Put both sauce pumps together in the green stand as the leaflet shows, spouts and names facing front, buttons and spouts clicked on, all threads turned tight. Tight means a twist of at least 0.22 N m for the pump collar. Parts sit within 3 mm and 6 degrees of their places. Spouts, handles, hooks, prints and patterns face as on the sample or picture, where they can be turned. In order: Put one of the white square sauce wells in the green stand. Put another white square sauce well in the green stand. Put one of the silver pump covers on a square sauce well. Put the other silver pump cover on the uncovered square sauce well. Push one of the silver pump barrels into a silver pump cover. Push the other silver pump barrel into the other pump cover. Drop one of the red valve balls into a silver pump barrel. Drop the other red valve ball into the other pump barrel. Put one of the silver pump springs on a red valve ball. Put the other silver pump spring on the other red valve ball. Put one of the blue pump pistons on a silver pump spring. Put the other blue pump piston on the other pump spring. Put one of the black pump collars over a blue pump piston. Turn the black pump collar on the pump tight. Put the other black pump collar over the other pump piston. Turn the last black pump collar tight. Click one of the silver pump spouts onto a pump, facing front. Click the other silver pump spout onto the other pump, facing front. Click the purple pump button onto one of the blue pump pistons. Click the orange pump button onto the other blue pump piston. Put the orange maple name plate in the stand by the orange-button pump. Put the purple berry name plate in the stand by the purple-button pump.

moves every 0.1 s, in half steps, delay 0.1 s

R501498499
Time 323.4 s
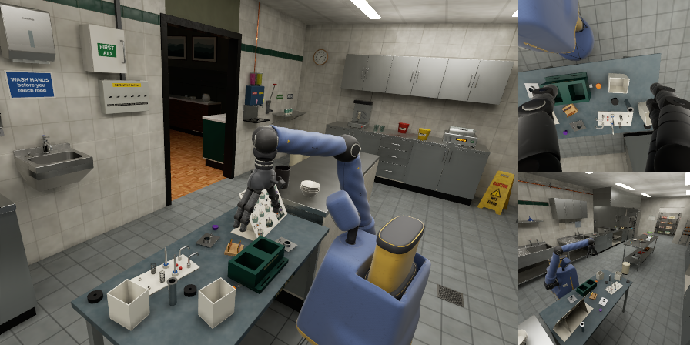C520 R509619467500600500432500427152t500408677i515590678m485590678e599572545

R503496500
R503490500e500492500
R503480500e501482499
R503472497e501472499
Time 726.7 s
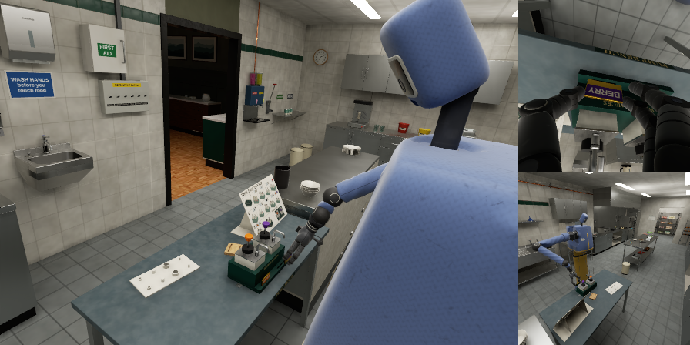C520 R553707539461591516462500408069t500457677i515553678m485544681e681568528

R469536510
R486514504
R494500497
hold
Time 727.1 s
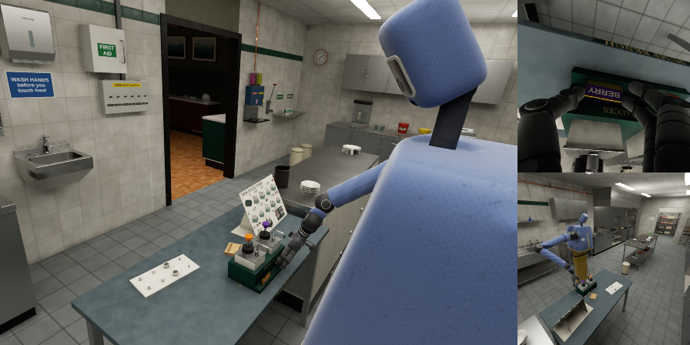C520 R547714542461591516462500408069t500457677i515553678m485544681e671572533

hold
hold
R499496501500498500500
R502496504500496500500
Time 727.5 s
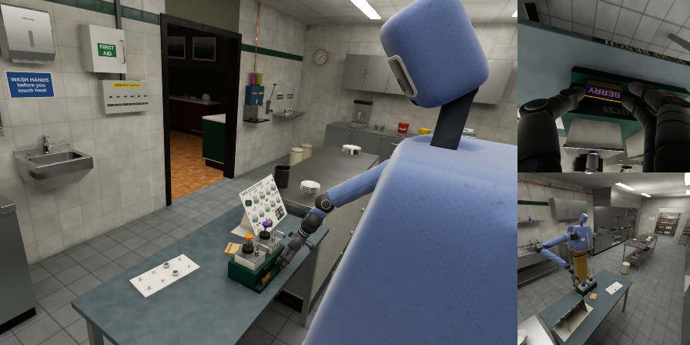C520 R547714542461591516462500408069t500457677i515553678m485544681e671572533

R502498504
R501500501500498500500
R501504499
R501506499
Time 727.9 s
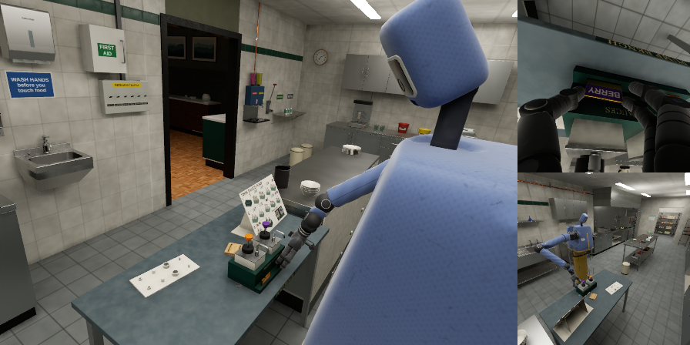C520 R547714543461591515464500407069t500457677i515553678m485544681e671572533

R500508497
R500508497
R501508496
R500508497
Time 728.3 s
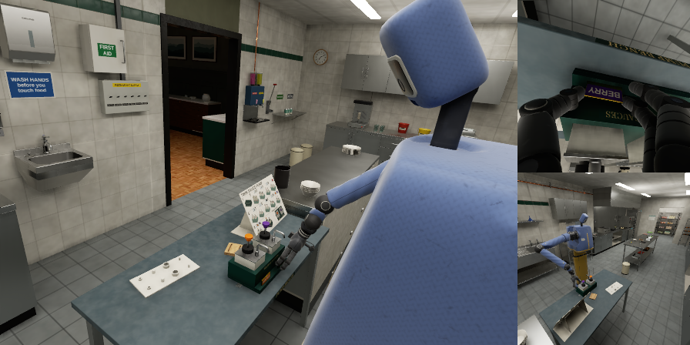C520 R548717543461591515464500407069t500457677i515553678m485544681e670573534

hold
hold
R500496497
hold
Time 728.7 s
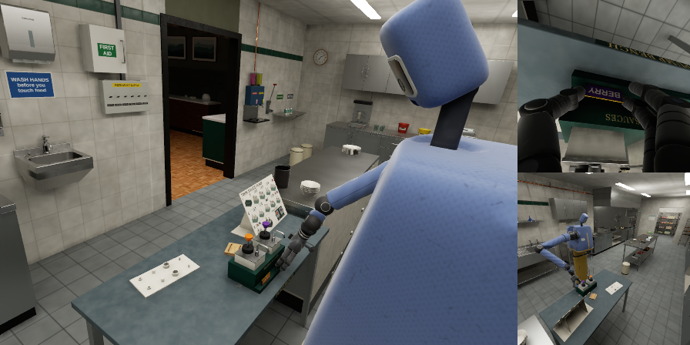C520 R548718543461591515464500407069t500457677i515553678m485544681e670573534

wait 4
Rt500498500m500488498
Rt500501500m500499500
Rt500499500i500502500m500502500
Rt500499500i500503500m500504500
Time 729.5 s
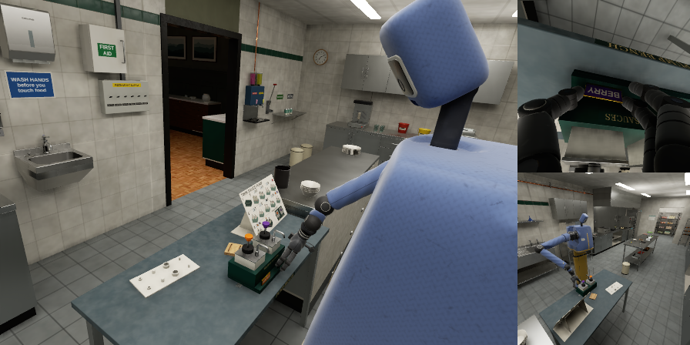C520 R548718543461591515464500407071t500455677i515553678m485544681e670573534

Rt500497500i500505500m500504500
Rt500491500i500507500m500510499
Ri500504500m500507498
Ri500500499m500504498
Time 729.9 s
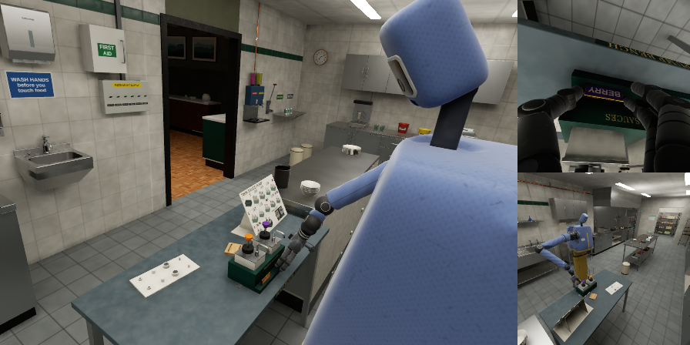C520 R548718543461591515464500407080t500451677i515557678m485550681e670573534

Ri500496500m500500499
Ri500494500m500499499
hold
hold
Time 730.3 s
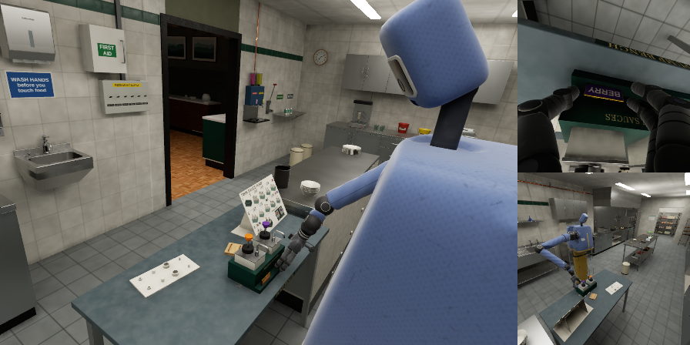C520 R548718543461591515464500407086t500446677i515556678m485553679e670573534

hold
hold
hold
hold
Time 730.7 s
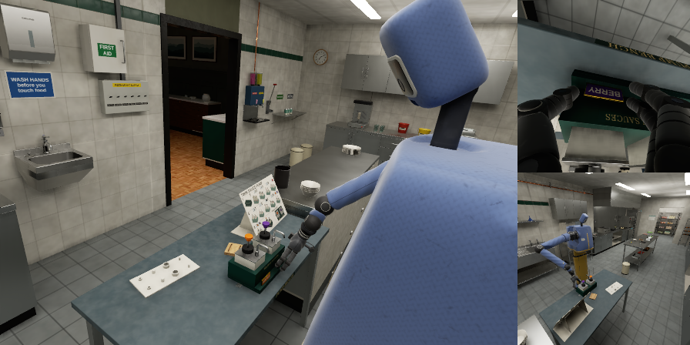C520 R548718543461591515464500407085t500446677i515553678m485553678e670573534

hold
hold
hold
R503494497
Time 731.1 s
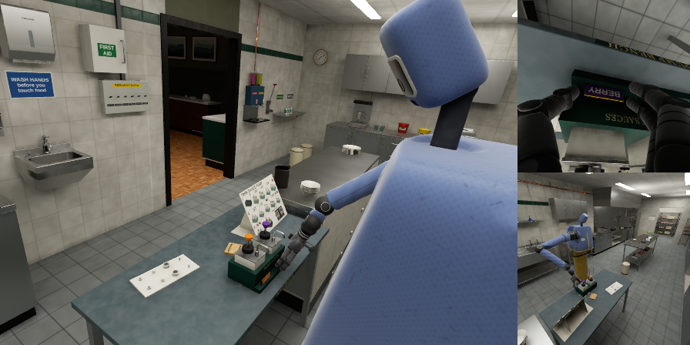C520 R548718543461591515464500407085t500446677i515553678m485553678e670573534

R510484492
R519470490
R533452484499500499500
R546438479497500494500
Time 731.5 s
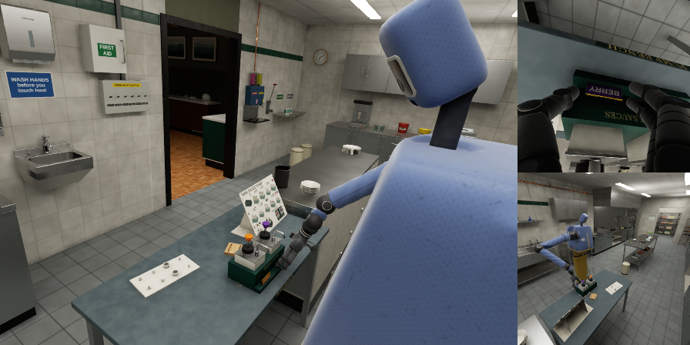C520 R549715542461591515464500407085t500446677i515553678m485553678e673572532

R553428477495500488500
R553424477493500481500
R550428478492500476500
R541434481492500479500
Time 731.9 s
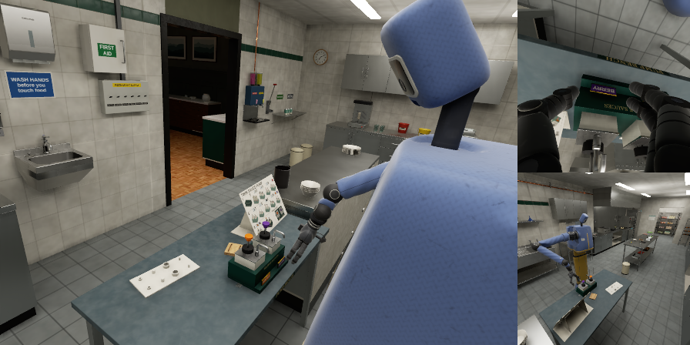C520 R560701538467594512464499407085t500446677i515553678m485553678e684567527

R532450486493500483500
R522466490495500488500
R512482492
hold
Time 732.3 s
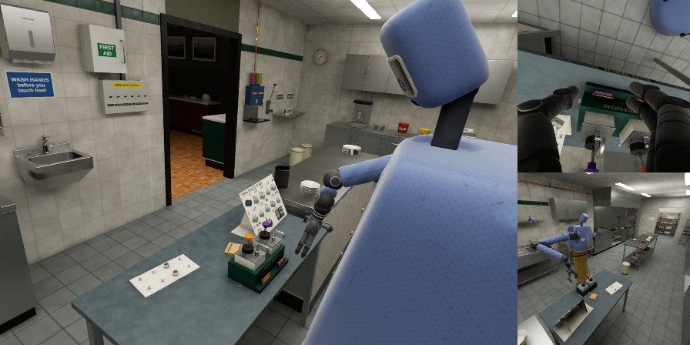C520 R568691535478597508464499407085t500446677i515553678m485553678e686564526

hold
hold
hold
hold
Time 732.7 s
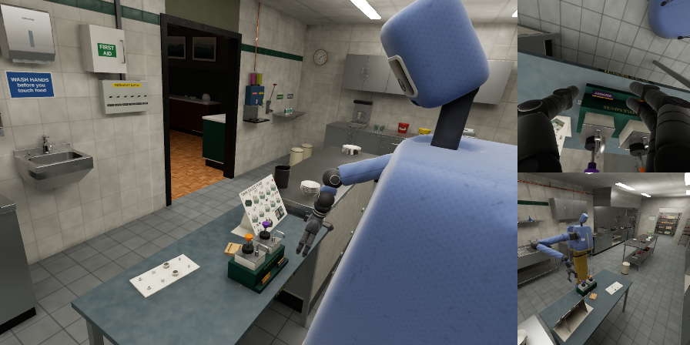C520 R568690535479598507464499407085t500446677i515553678m485553678e686564526

hold
hold
hold
hold
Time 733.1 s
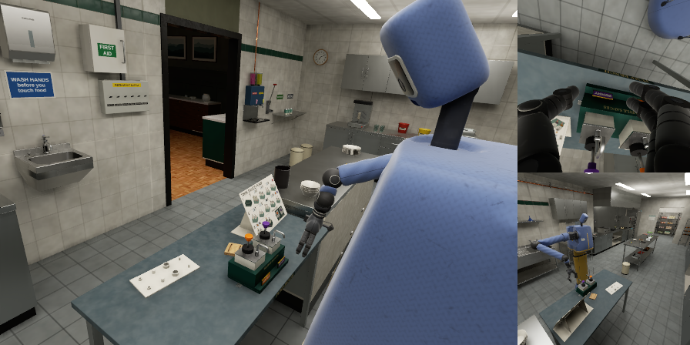C520 R568690535479598507464499407085t500446677i515553678m485553678e686564526

hold
hold
hold
hold
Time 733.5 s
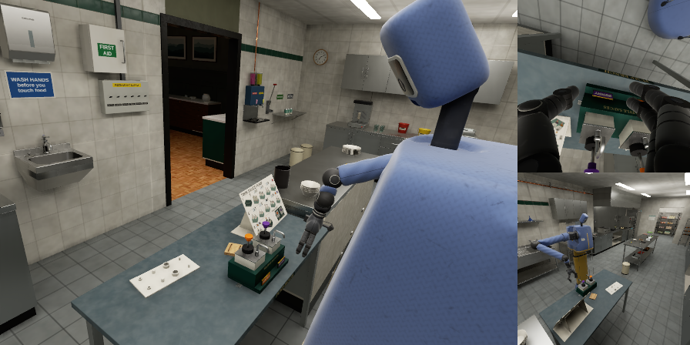C520 R568690535479598507464499407085t500446677i515553678m485553678e686564526

done
